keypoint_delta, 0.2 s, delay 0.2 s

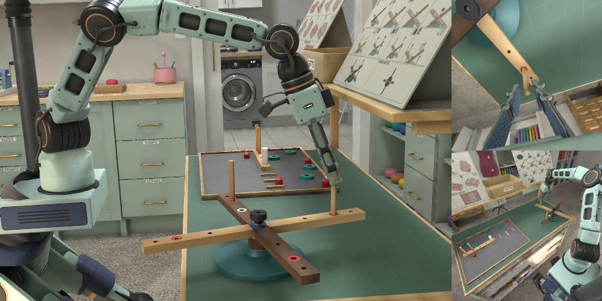R 204 293 1046, 35 94 -1, 4 -1 100, 28. Base. Camera 1204, -1 22 97, 100 4 0

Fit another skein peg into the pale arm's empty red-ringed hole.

R490461500501501503497501503 B500500500
